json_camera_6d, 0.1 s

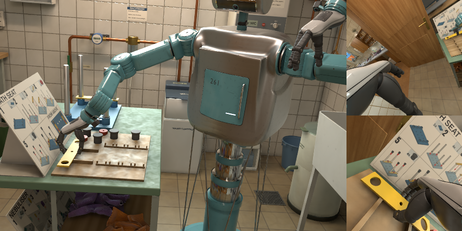R -386 133 1291, -8 94 33, -100 -8 -3, 38, tips 15 19 124, 21 72 126, 4 73 125. L 348 -136 889, -8 94 32, 81 -13 57, 96, tips 15 12 123, 21 -106 124, 4 -106 125. Base. Camera 610, 8 -94 -33
{"right": {"position": [-0.386, 0.133, 1.291], "rotation": [0.000, 0.327, -0.945, -0.997, -0.076, -0.026], "gripper": 0.038, "thumb": [0.015, 0.019, 0.124], "index": [0.021, 0.072, 0.126], "middle": [0.004, 0.073, 0.125]}, "left": {"position": [0.348, -0.136, 0.889], "rotation": [-0.583, -0.308, 0.752, 0.808, -0.129, 0.574], "gripper": 0.096, "thumb": [0.015, 0.012, 0.123], "index": [0.021, -0.106, 0.124], "middle": [0.004, -0.106, 0.125]}, "base": [0.000, 0.000, 0.000]}

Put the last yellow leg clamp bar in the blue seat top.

{"right": {"position": [-0.385, 0.107, 1.282], "rotation": [0.018, 0.328, -0.945, -0.997, -0.070, -0.043], "gripper": 0.023, "thumb": [0.016, 0.026, 0.124], "index": [0.021, 0.067, 0.125], "middle": [0.004, 0.071, 0.125]}, "left": {"position": [0.348, -0.136, 0.889], "rotation": [-0.583, -0.308, 0.752, 0.808, -0.128, 0.574], "gripper": 0.096, "thumb": [0.015, 0.012, 0.123], "index": [0.021, -0.106, 0.124], "middle": [0.004, -0.106, 0.125]}, "base": [0.000, 0.000, 0.000]}
